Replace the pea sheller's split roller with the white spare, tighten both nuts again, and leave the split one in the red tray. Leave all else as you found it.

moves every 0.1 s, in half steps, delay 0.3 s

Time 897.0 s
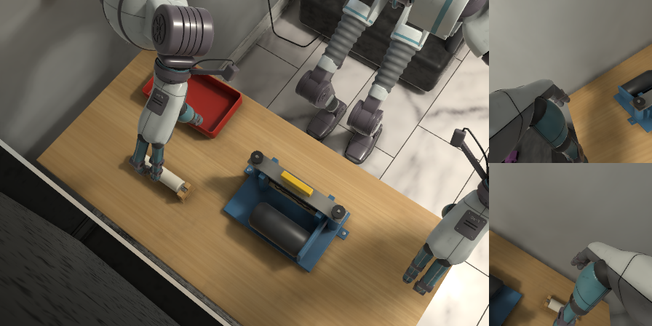C567 R446717354499600500441500419119t521486652i530630654m506630655e405712462 L568725302500600500558500581119t521513652i530370654m506370654e667746346

hold
B500502500
B501507500
B501514500
B502521500
B503527500
B503531499
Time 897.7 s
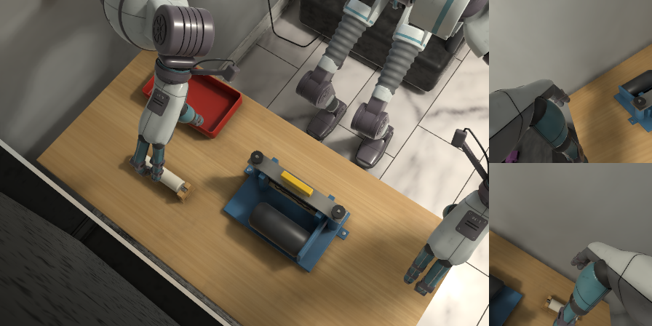C567 R446717354499600500441500419119t521486652i530630654m506630655e406712461 L569725301500600500558500581119t521513652i530370654m506370654e667746346

B503534499
B503536499
B504536500
B504534500
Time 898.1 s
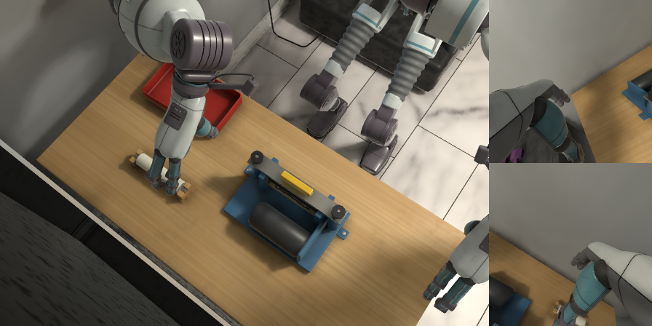C567 R455717346499600500441500419119t521486652i530630654m506630655e413712455 L578725293500600500558500581119t521513652i530370654m506370654e675746339

B503531500
B502526499
B502521499
B501514500
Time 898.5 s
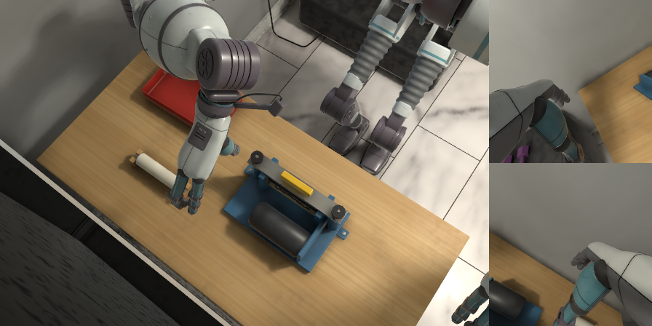C567 R466717336499600501441500419119t521486652i530630654m506630655e424712445 L589725284500600500558500581119t521513652i530370654m506370654e686746329

B501507500
hold
hold
hold
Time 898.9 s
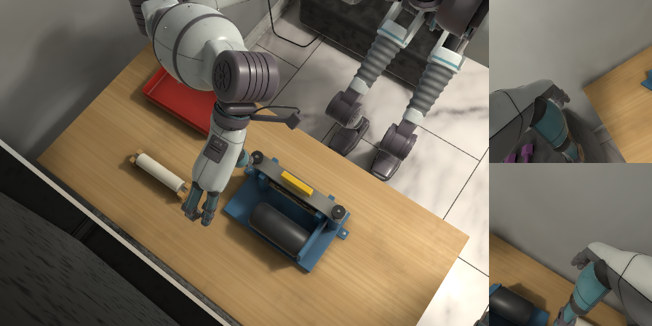C567 R472717331499600501441500419119t521486652i530630654m506630655e431712439 L595725278500600501558500581119t521513652i530370654m506370654e692746322

hold
hold
R509512516t500502501i500498501m500498500e493490520 L486504510t500498501i500502501m500502500e504488499
R514524536t500505501i500494501m500494500e486484541 L466506526t500495501i500506501m500506500e505472497
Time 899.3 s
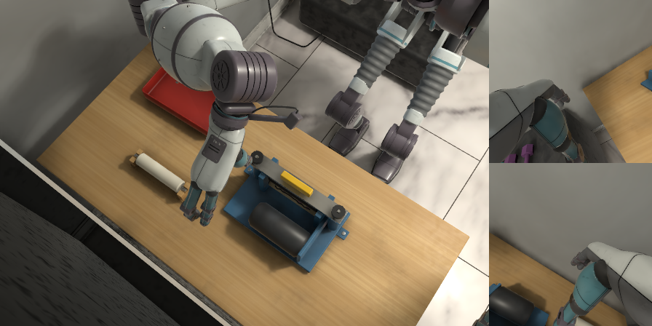C567 R471717331499600500441500419119t521486652i530630654m506630655e431712439 L594725279500600500558500581119t521513652i530370654m506370654e692746322

R523538562t500508501i500492501m500491500e482498555 L443510544t500492501i500508501m500509500e499464490
R531550579499502498500t500510501i500491500m500490500e480518557 L430512556t500490501i500509500m500510500e476480480
R535562586t500510500i500491500m500490500 L422518562t500490500i500509500m500510500e459488472
R535564584t500510500i500490500m500489500 L417518562t500490500i500510500m500511500e446494467
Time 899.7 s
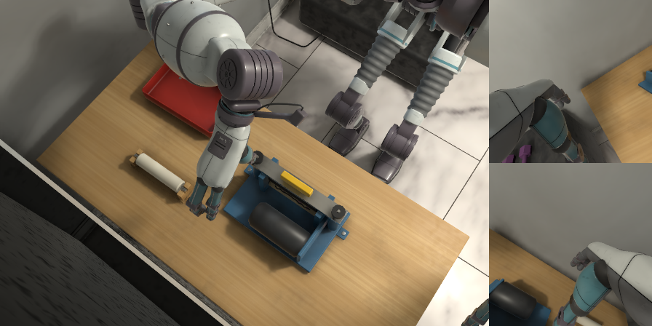C567 R474720336499600500441500419114t522490653i530624655m506626654e430711443 L590726282500600500558500581114t522510653i530376655m506374654e693743322

R534568580t500510500i500490500m500489500 L415518562t500490500i500510500m500511500e443488466
R530570575499502498500t500511500i500490500m500489500 L416516564t500489500i500510500m500511500e441480466
R523564554t500511500i500490500m500490500 L418518565t500489500i500510500m500510500e433482466
R512552530t500510500i500489500m500490500 L418518564t500490500i500511500m500510500e427484466
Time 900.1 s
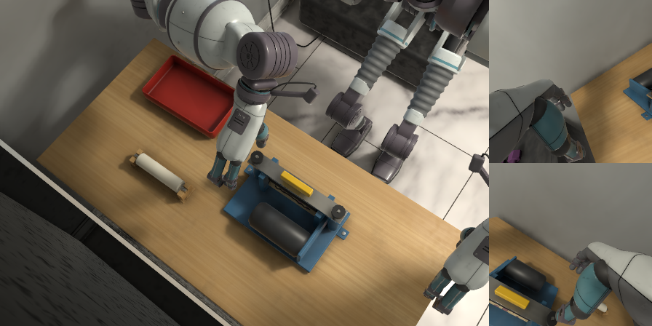C567 R481733353499600500440499420088t522504653i530612655m506612654e426715455 L573730294500600500558500581088t522496653i530388655m506388654e686740316

R505530509t500509500i500489500m500489500 L417518562t500491500i500511500m500511500e423480467
Rt500509500i500494500m500494500 L417518560t500491500i500506500m500506500e428466470
R500500500t500508500i500495500m500495500 L418518564t500492500i500505500m500505500e426462472
Rt500502500i500496500m500496500 L420520565501502502500t500498500i500504500m500504500e423462477
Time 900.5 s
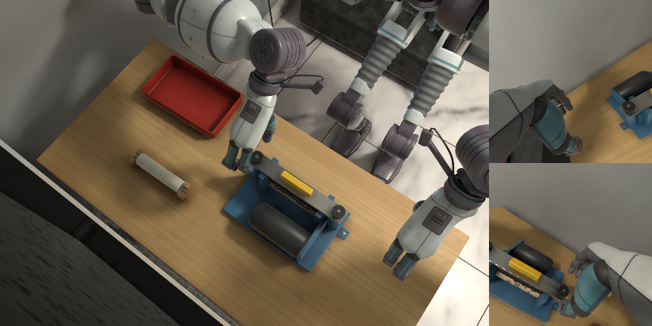C567 R485745363500600499439499420061t522517653i530598655m506599655e425722464 L556733308500600500558500581061t522483653i530402655m506401655e672736309

Rt500498500i500499500m500499500 L422526562t500502500i500501500m499500500e426466478
Rt500506499i500495499m500497499 L428534555t500494499i500505499m500502499e427480484
Rt500501500i500499500m500499500 L450540536t500499500i500501500m500501500
Rt500503500i500498500 L472536520t500497500i500502500
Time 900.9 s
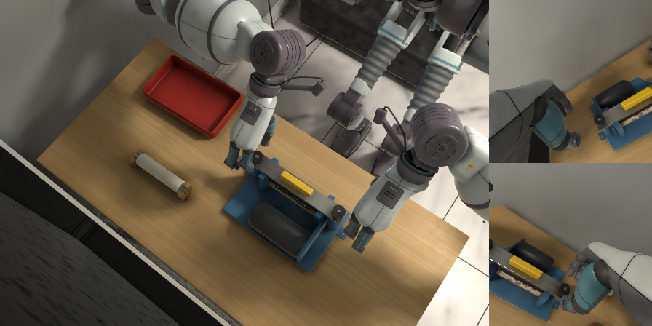C567 R485745363500600500439500420047t522524653i530591655m506591654e425722464 L539737321500600500559500581047t522476653i530409655m506409654e655729303

Rt500499500i500502500 L492524508t500501500i500498500
Ri500501500 L499508502i500499500
hold
hold
